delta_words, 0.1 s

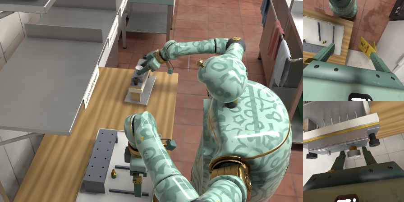R -37 1047 1436, -73 67 16, -21 0 -98, 52. L -18 869 646, 0 100 -1, -11 -1 -99, 110. Base. Camera 1221, 1 66 75, 100 -2 0

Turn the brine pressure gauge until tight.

R left 3 away 1 tipnear 1 tipright 8 L right 0 B500500500
